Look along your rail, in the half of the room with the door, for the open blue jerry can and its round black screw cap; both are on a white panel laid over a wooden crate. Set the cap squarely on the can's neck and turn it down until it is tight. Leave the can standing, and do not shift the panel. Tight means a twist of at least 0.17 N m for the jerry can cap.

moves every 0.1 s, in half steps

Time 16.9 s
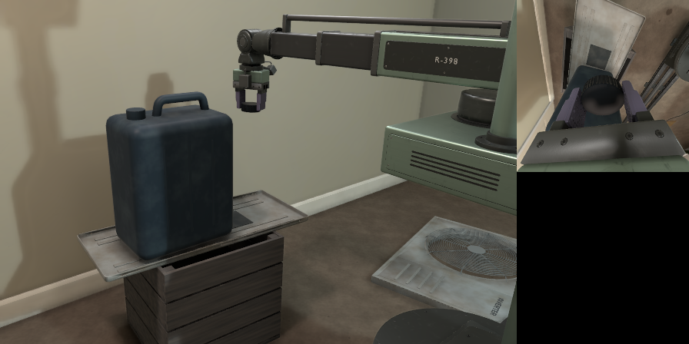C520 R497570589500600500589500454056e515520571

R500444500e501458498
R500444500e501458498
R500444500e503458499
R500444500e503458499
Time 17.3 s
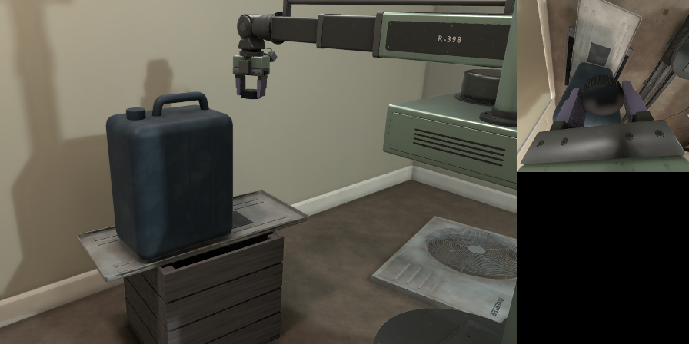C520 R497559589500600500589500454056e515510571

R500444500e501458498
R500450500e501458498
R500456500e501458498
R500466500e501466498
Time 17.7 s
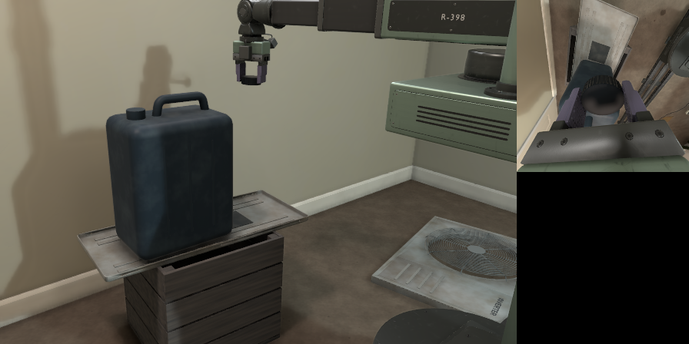C520 R497549589500600500589500454056e515500571

R500478500e501480498
R500488500e501488498
hold
hold
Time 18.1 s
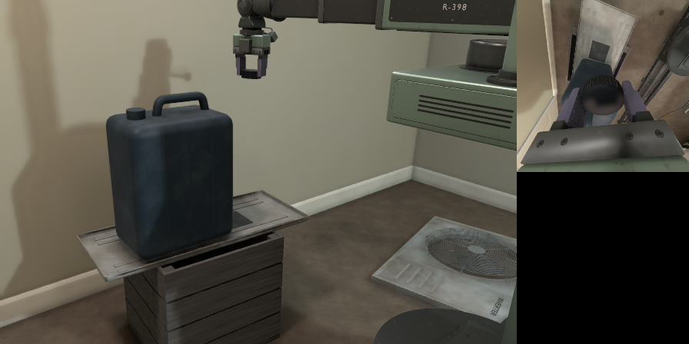C520 R497545589500600500589500454056e515497571

R497500497500498500500
R481500484500488500500
R461500471500474500500
R439500456500460500500
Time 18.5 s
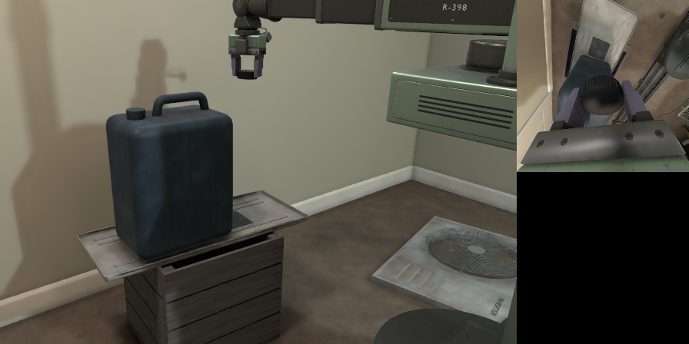C520 R493545585500600500593500463056e511497568

R424500445499452502500
R418500440499448502500
R418500440500446500500
R415500441500446500500
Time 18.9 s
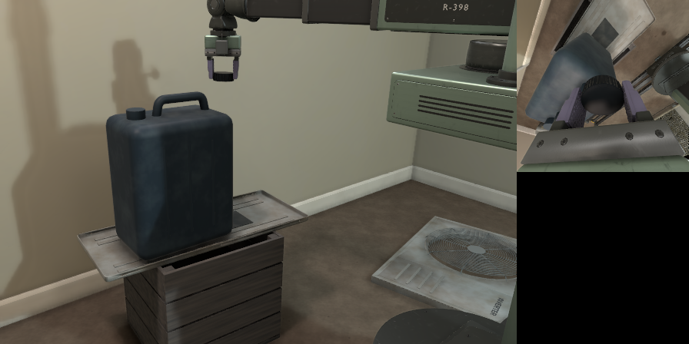C520 R476545572500600500600500502056e495497557

R417500442499448502500
R419500441499448502500
R418500440500448500500
R418500440500448500500
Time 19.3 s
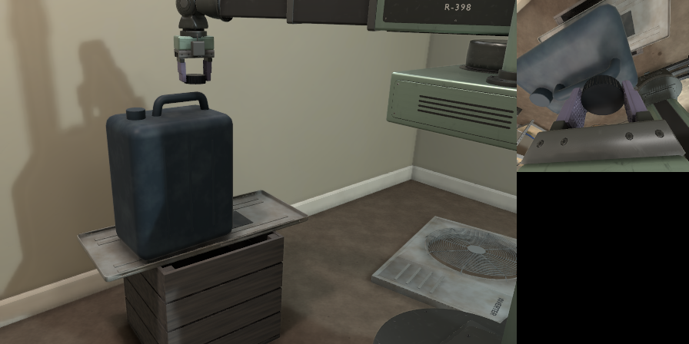C520 R457545559500600500591500542056e479497546

R418500440499446502500
R418500440499446502500
R419500443500450500500
R434500452500458500500
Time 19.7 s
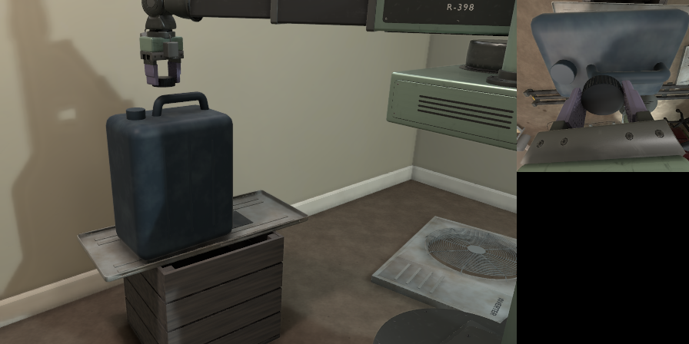C520 R439545545500600500567499575056e462497535

R452500465499468502500
R475498482499484502500
R492500494
hold
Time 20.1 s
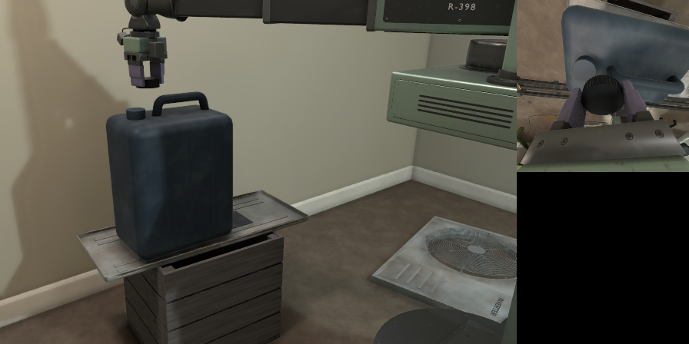C520 R432545540500600500555500584056e456497531

hold
R492500494
R484500488500498500500
R473500483
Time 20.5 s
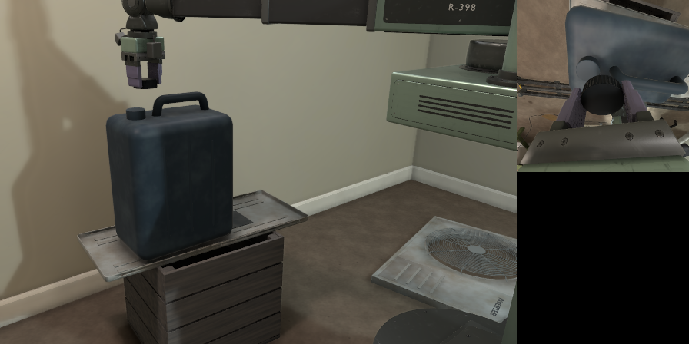C520 R430545538500600500554500584056e454497530

R470500479500498500500
R474500484
R485500489
hold
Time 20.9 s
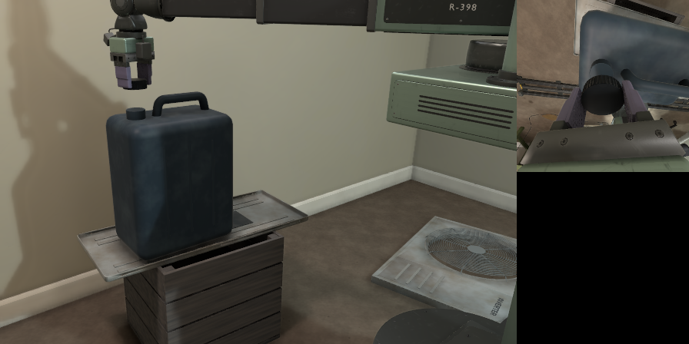C520 R425545535500600500554500584056e449497527

hold
hold
R499504502
R500516500e497516501
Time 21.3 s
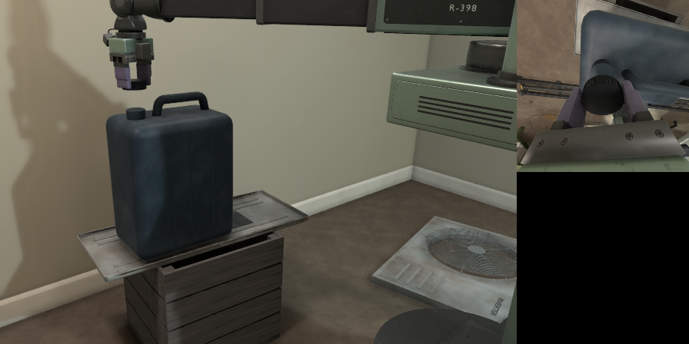C520 R425546535500600500554500584056e449497527

R500534500e499532502
R500548500e497542501
R500554500e497544501
R500554500e497544501
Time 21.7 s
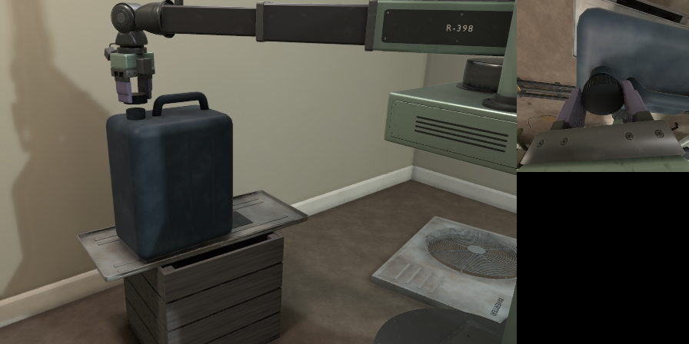C520 R425554535500600500554500584056e449506527

R500550500e497542501
R500540500e497540501
R500522500e497522501
hold
